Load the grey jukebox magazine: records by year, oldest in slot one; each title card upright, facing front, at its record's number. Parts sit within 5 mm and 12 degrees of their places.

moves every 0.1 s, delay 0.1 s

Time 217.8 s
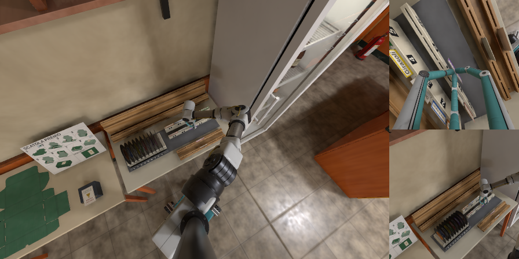C564 R495797400509600500450504413000t500497699i507505699m495504699e563686361 E451564

hold
R498499503e496499502
R496500507
R492500513500501499500
R490501517
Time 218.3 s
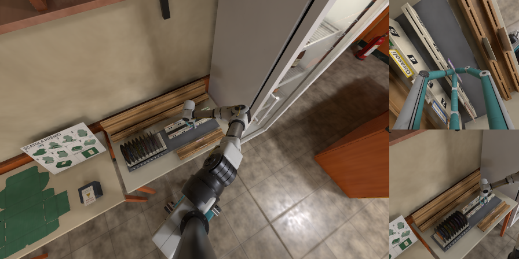C564 R495797401508600500450504413000t500497699i507505699m495504699e562686361 E451564

R490501518501501499500
R490502516
R494503511
R496505505
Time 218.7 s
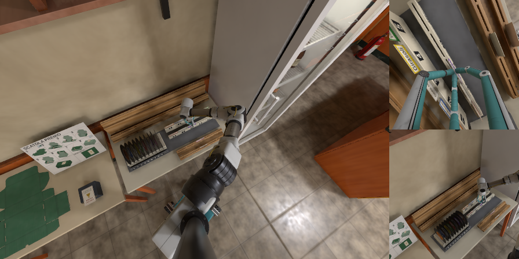C564 R492798407509600500449504414000t500497699i507505699m495504699e557689362 E451564

R497505501
R497505498
R498505498500500502500
R500505499499500504500
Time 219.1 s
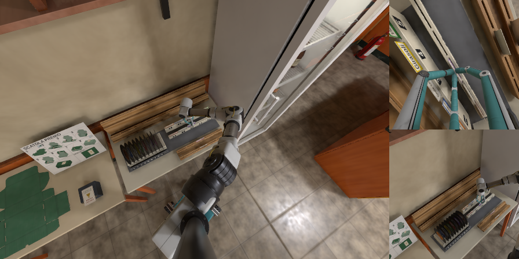C564 R491800408510600500449505414000t500497699i507505699m495504699e555691362 E451564

R503505500497500506500
R505506501496500507500
hold
hold
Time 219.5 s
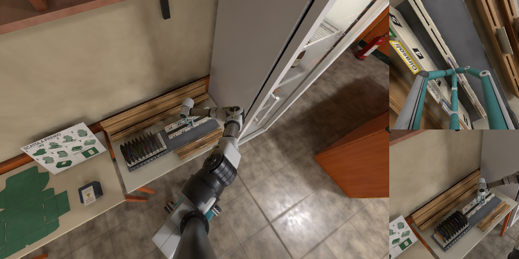C564 R491802408504600497449499414000t500497699i507505699m495504699e557691362 E451564

hold
hold
hold
Rt500505498i494496497m507496497
R500497499t500499500i500500501m500500501
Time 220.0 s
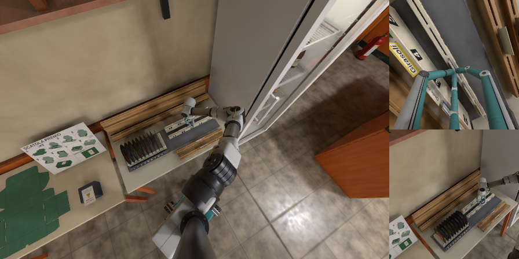C564 R491803408502600496449498414000t500497699i507505699m495504699e557691361 E451564

Ri501500500m499500500
R500495499t500499500i501501500m499501500
R500489499t500498500i501501499m498501499
R501481497t500498500i502501500m498501500
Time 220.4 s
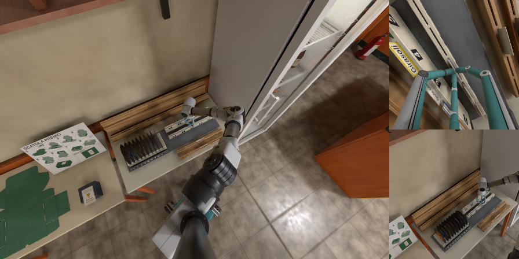C564 R491803409502600496449498414002t500495699i509505699m494505700e557691361 E451564

R506471488t500490500i507504500m493504500
R512465476t500485500i512507500m488506500
R522468459501500501500t500487500i509505500
R529477445502500501500i504502500
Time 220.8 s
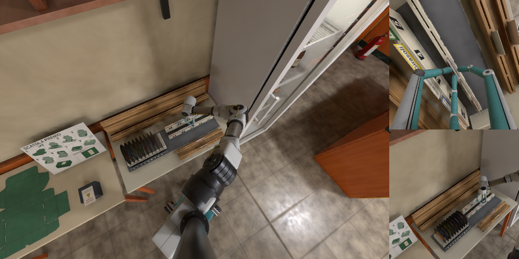C564 R493796406502600496449498414021t500484699i516510699m486509699e562686361 E451564

R534488435502501501500i500499500
R535497432502500501500
R532505435
R529513442501500501500
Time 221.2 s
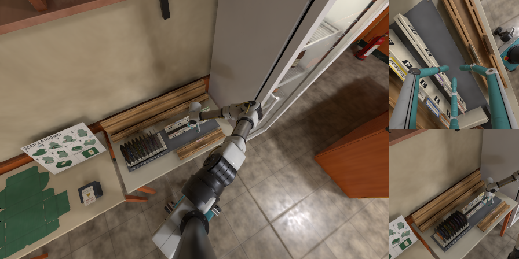C564 R502791390501600499449500414032t500478699i520511699m481511699e574672358 E451564

R521517458
R513518473
R506513486
hold
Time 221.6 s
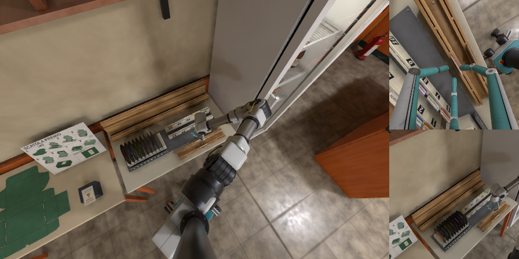C564 R509795376500600500449501414032t500478699i520511699m481511699e579666357 E451564

hold
hold
hold
R501505499t500502500i498500500m502499500
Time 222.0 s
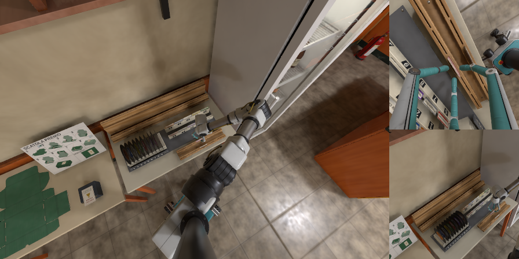C564 R510797374500600500449500414032t500478699i520511699m481511699e579667356 E451564

R501511499t500504500i497499500m504498500
R501516499i497498500m504497500
R501518499500500501500t500504500i497498500m504497500
R501516499t500504500i497498500m504498500
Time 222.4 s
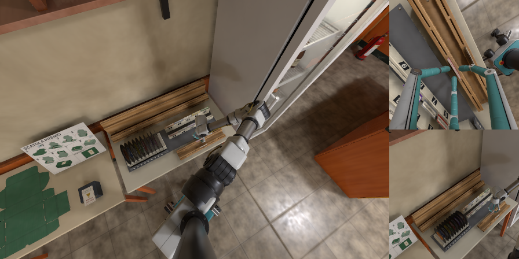C564 R510801374500600500449500414024t500482699i517510699m485509699e579669356 E451564

R501512499t500504500i497498500m504498500
Rt500504500i497498500m504498500
Rt500504500i497498500m504498500
R499500498t500504500i497498500m504498500
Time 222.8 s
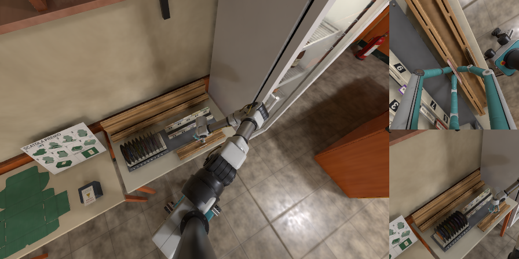C564 R510805374499600500449500414013t500487699i513507699m490506699e578672356 E451564

Rt500504500i497498500m504498500
Rt500504500i497498500m504497500
Rt500504500i497499500m504497500
Rt500504500i497499500m504498500
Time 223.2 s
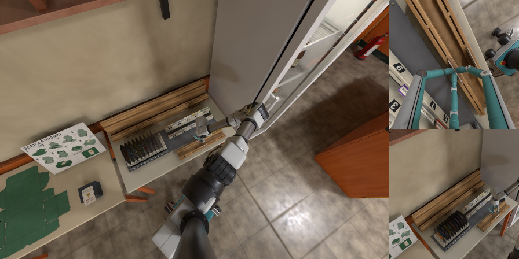C564 R510805374499600500449500414003t500493699i509505699m494503699e578673356 E451564

Rt500504501i497498501m503498500
Rt500501499i498499499m503498498
Rt500505497i493496497m508495496
R500498499t500509495i488493494m513492493
R500496499t500510496i487493494m514492493
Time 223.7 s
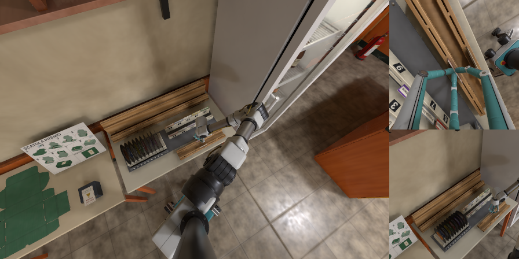C564 R510805374499600500449500414001t500494699i508504699m496503699e578673356 E451564

R501489499
R501480499
R501465503500500499500
R501454509
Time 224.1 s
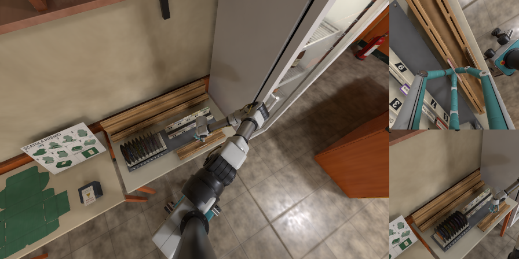C564 R510803374499600500449500414000t500495698i507504698m496502699e578671356 E451564

R502450524500500498500
R504455539500499497500
R505466553499499496500
R506479562499499496500
